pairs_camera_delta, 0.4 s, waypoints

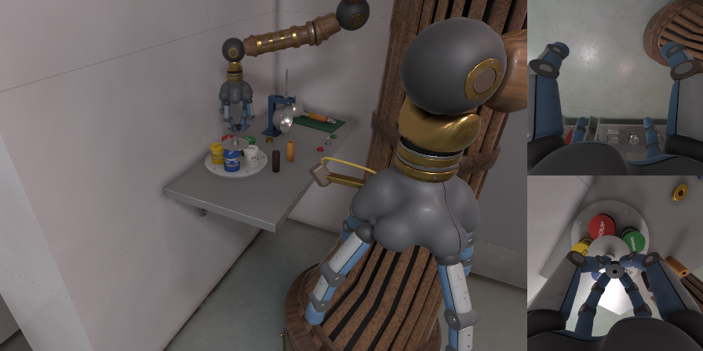R -100 -195 1411, 1 85 53, 86 26 -44, 30, tips 0 -24 178, 24 0 179, 0 25 178, -25 0 178. L 167 145 469, 1 85 53, -33 -50 80, 195, tips 0 110 179, 110 0 179, 0 -110 179, -110 0 179. Base. Camera 733, -1 -85 -53

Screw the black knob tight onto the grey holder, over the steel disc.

R: position x=-13 y=+12 z=-5 rotation rx=+0.0 ry=-1.1 rz=-0.1 grip=-15 thumb thumb_x=+0 thumb_y=+8 thumb_z=-4 index index_x=-12 index_y=+0 index_z=-6 middle middle_x=+0 middle_y=-12 middle_z=-6 ring ring_x=+12 ring_y=+0 ring_z=-6 | L: position x=+0 y=+0 z=+0 rotation rx=+0.0 ry=+0.0 rz=+0.1 | base forward=+0 left=+0 turn_left=+0.0
